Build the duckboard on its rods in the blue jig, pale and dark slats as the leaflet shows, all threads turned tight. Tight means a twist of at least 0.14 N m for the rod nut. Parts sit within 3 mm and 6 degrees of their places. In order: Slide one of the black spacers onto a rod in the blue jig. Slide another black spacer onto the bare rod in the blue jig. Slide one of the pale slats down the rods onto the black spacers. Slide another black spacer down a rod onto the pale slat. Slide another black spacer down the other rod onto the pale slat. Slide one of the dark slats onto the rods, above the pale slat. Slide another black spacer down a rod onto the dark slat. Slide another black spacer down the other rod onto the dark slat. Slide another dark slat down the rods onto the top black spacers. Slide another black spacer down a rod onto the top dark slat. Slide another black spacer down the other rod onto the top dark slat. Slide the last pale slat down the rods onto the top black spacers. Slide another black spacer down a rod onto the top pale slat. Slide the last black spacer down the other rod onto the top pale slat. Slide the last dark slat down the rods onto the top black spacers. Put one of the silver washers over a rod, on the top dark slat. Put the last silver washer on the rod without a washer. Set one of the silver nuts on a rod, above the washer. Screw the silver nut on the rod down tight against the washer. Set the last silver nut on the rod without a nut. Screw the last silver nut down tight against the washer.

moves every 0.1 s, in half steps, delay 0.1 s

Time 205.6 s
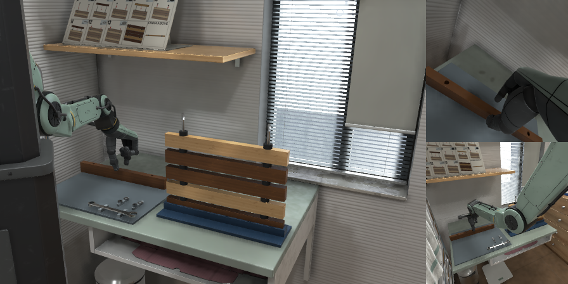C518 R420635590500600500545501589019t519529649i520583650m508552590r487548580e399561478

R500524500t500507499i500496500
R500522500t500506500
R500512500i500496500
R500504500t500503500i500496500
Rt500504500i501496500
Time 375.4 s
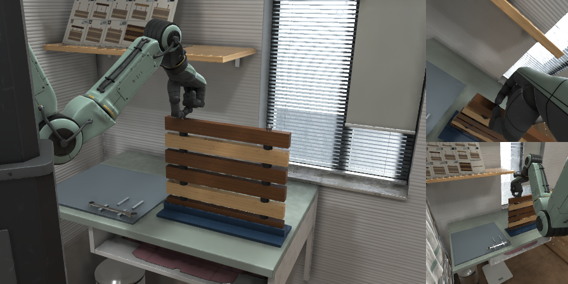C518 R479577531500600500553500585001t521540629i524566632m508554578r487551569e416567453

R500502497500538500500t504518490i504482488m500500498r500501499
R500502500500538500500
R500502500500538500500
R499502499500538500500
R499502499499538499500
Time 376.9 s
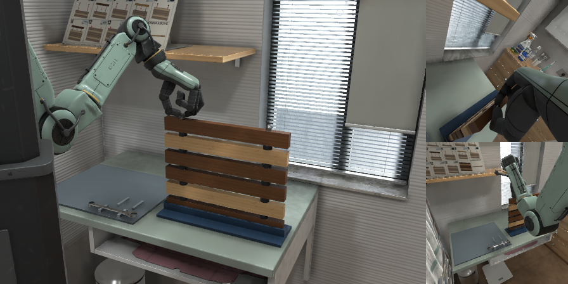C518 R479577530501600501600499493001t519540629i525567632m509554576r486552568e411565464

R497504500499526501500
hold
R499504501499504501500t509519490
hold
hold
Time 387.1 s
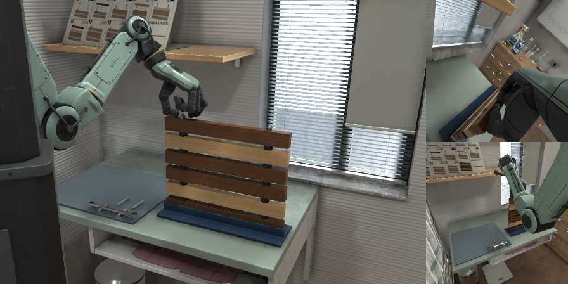C518 R479577530500600500599500486011t522535629i523578631m508553589r486548580e412564466

hold
Rt500501500
hold
hold
hold
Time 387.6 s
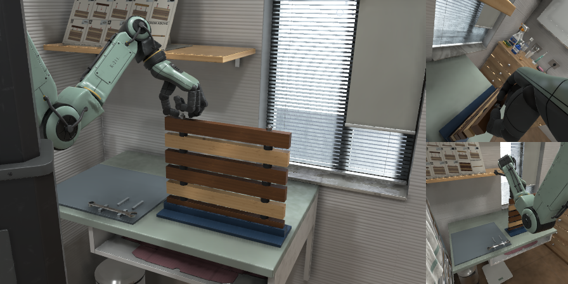C518 R479577530500600500599500486010t522536629i523578631m508553590r486548580e412564466

hold
hold
hold
hold
R501500499500486500500
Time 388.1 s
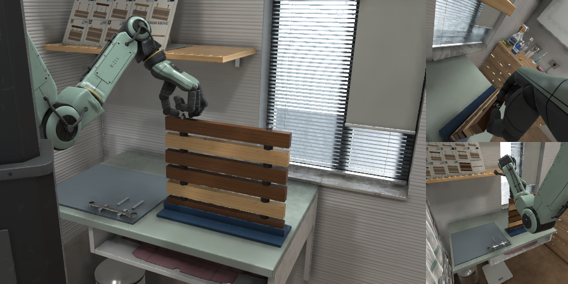C518 R479577530500600500599500486010t522536629i523578631m508553590r486548580e412564466

R503500497500470500500
R504500496500454500500
R501498499501440499500
R500500500503434500500
R501500501501434501500
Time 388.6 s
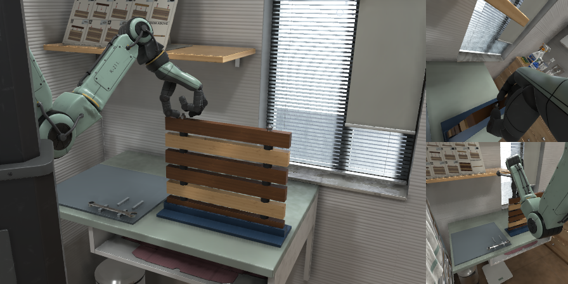C518 R480577530500600500597500526010t522536629i523578631m508553590r486548580e411566460

R501500501500434500500
R501500501501434499500
R501500501503434500500
R500498503501438501500
R500498503501452501500
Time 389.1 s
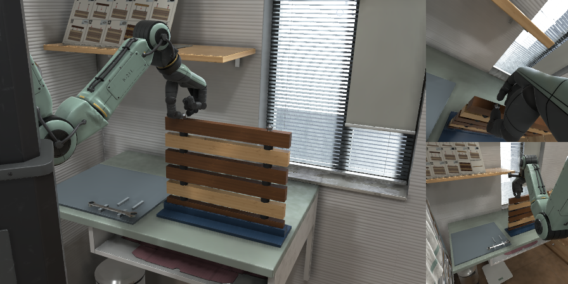C518 R480577530500600500563500578010t522536629i523578631m508553590r486548580e414568453

R500500500501468501500
R500500500501484501500
R500500500500494500500
hold
hold
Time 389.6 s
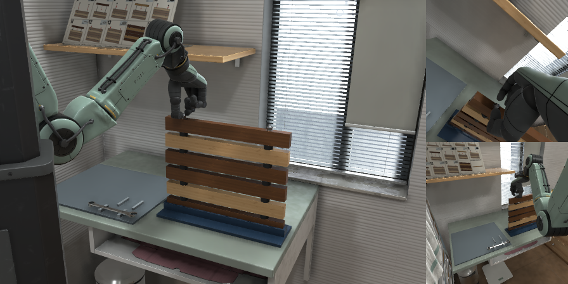C518 R480577530500600500544500590010t522536629i523578631m508553590r486548580e417567453

Rt500501500
Rt500504500i501496500
R499502501
hold
Ri500496500
hold
Rt500501499i500496500
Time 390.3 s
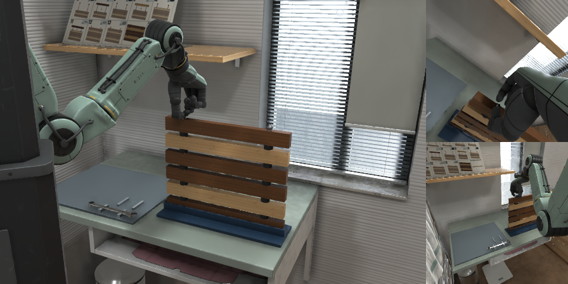C518 R480577531500600500545500590004t522540629i524573631m508553590r486548580e417567453

Rt500497500i501496500
Rt500497500
Ri501496500
Ri500496500
Ri500496500
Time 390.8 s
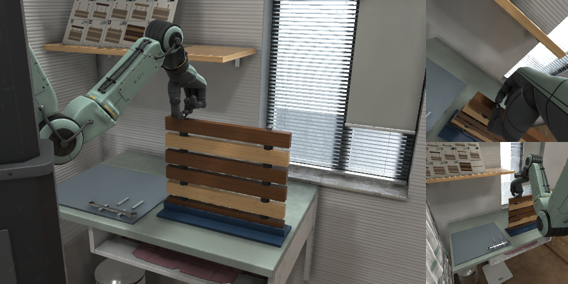C518 R480577531500600500545500590004t522537629i525567631m508553590r486548580e417567453

Rt500503499i500500499
Rt501510496i501495496m500500497r500501498
Rt501516493i502489492m500500496r500500496
Rt502517492i503484490
Rm500500496r500500497
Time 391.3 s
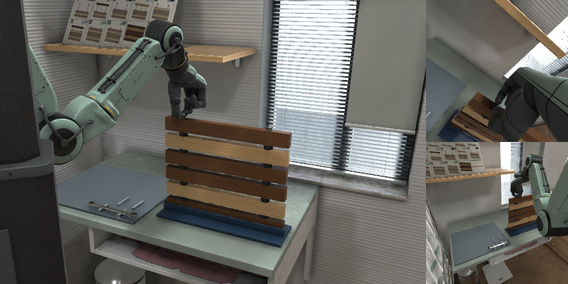C518 R480577531500600500545500590001t522540628i525567630m508553587r486549578e417567453

Rt502518491i504482489m500500496r500500497
Rm500500496r500500497
Rt502518491m500500496r500501497
Rm500500496r500501497
hold
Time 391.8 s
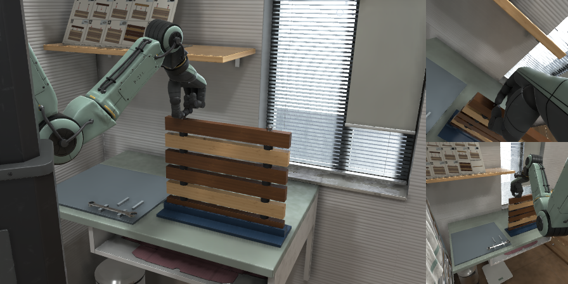C518 R480577531500600500545500590001t522540629i525566631m508553581r486549573e417567453

R501500499500502500500m500500497r500501497
R500500497500508500500
R500500497500514500500m500501498r500501498
R501500499500510500500
Rr500501499
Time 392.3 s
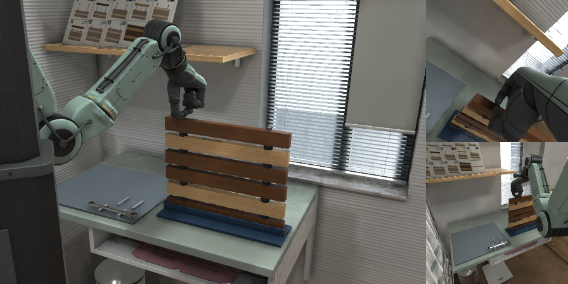C518 R480577530500600500550500586001t521540629i525566631m508553576r486550568e416567453

hold
hold
hold
hold
hold
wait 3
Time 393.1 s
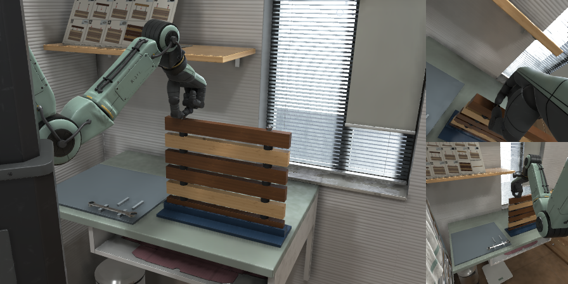C518 R480577531500600500551500586001t521540629i525566631m508554576r486551568e416567453

hold
hold
hold
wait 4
R501500499500504500500
R501502499500516500500
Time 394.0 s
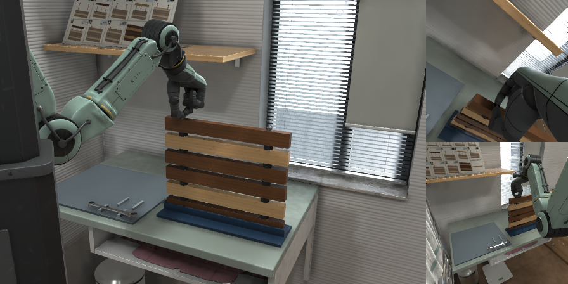C518 R480577531500600500552500586001t521540629i525566631m508554576r486551568e416567453

R501502499500528500500
R501502499500532500500
R501502499500532500500
R502502496500532500500
R502502496500532500500
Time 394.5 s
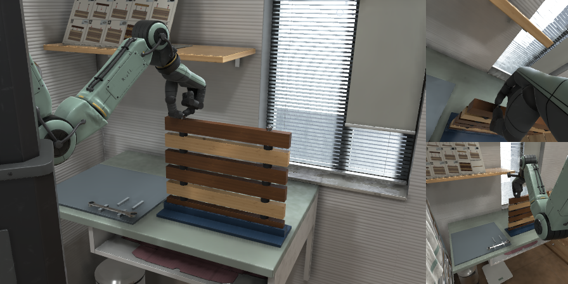C518 R479577531500600500571500570001t519539629i525566631m508554576r486551568e413568453

R503502497500532500500t507519491
R503502497500532500500
R503502497500532500500
R503502497499532499500
R503502497499532499500
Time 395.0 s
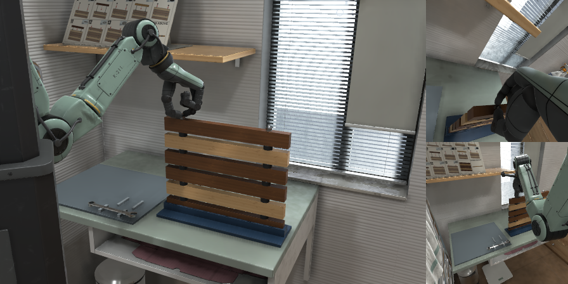C518 R479577530500600500590500544002t517539629i525566631m508554576r486551568e411568456

R503502497500528500500t510519490
R504502499499516501500
R504502499
R503502497500502500500
hold
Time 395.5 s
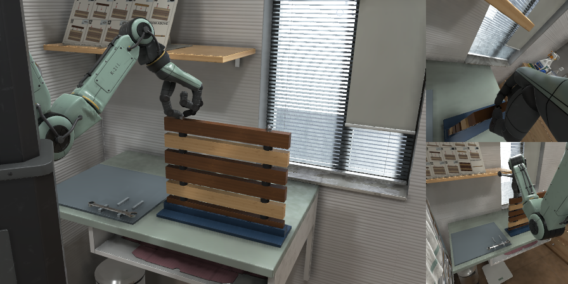C518 R479577530500600500595500532002t519538629i525565631m508554576r486551568e411567458

hold
R501500499
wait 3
Rt507518492i503486491
Rt503508497i501494497
Rt500499500i500501500
hold
Rt500499500
R500500500t500498500i500502500
Rt500497500i500503500
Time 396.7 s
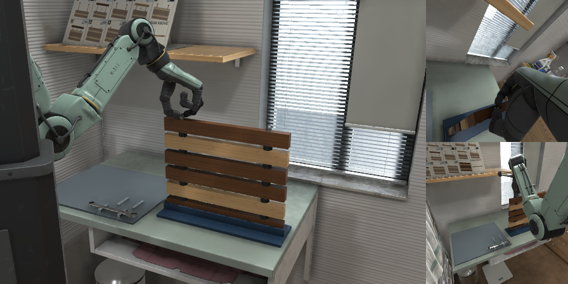C518 R479577530500600500595500531003t519537629i525566631m508554576r486551568e411567457

Rt501495500i499508500m500499503r500499502
Ri498512499m500499507r500499506
Rt502499500i498509500m500498509r500497508
Rt502502500i499503500m500499508r500498508
Rt501503499i500499500m500500506r500499506
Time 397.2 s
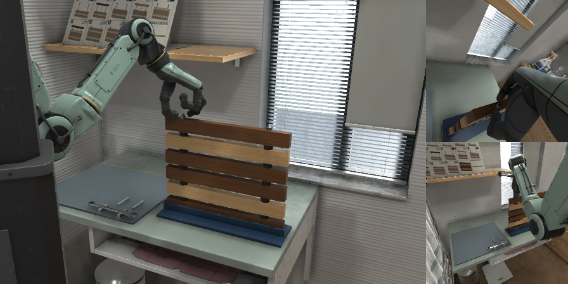C518 R479577530500600500595500531013t521533629i523578631m508552584r486549575e411567457

Rt501503500
Rm500501502
hold
Rt500498500i500502500
R500494500500492500500t500496500i499504500m500500501
R501488499500480500500
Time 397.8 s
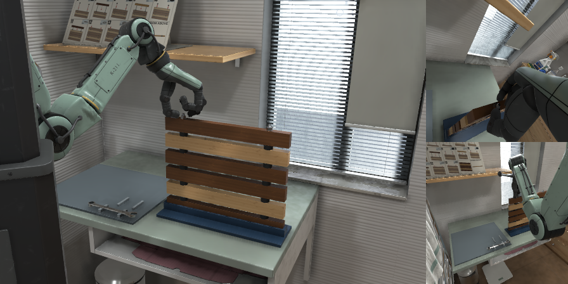C518 R479577530500600500595500531010t522536629i523577631m508553589r486549579e411567457

R501480499500472500500i500502500
R501476499500466500500
R501474499500466500500
R500476500500466500500t500499500
R495476488501472501500t500495500i499504500
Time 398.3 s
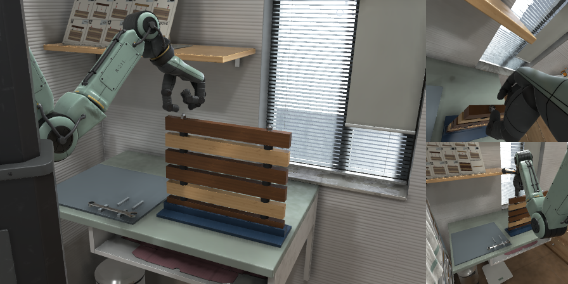C518 R480571530500600500582500558015t522532629i523581631m508552590r486549579e414567457

R487476471501480501500t500492500i499507500
R475474447500488500500t499491501i498509501
R466472425i499506501
R468476429
R475484449
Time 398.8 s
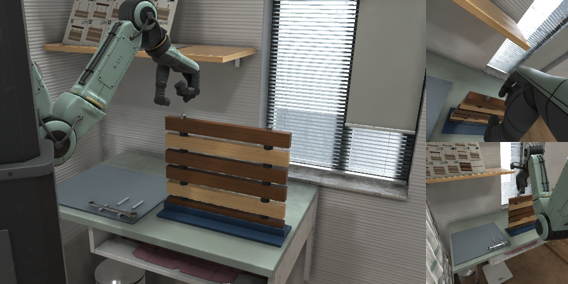C518 R475565519501600500573499569029t521523630i522590631m508552590r486549579e413568451

R488492473
R498498491
hold
hold
hold
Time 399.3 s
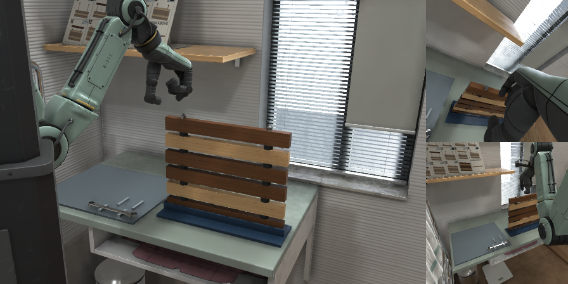C518 R471562512500600500573500568030t521522630i522591632m508552590r486549579e411569448

hold
hold
hold
hold
hold
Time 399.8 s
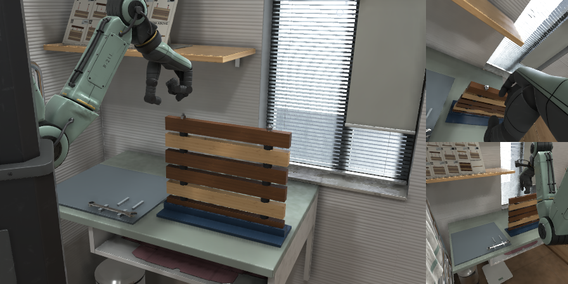C518 R471562512500600500573500568030t521522630i522591632m508552590r486549579e411569449

hold
hold
hold
hold
hold
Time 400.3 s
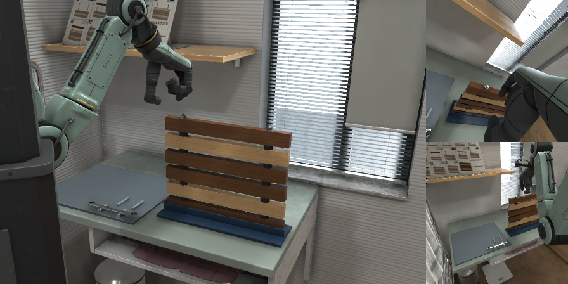C518 R471562512500600500573500568030t521522630i522591632m508552590r486549579e411569449

done
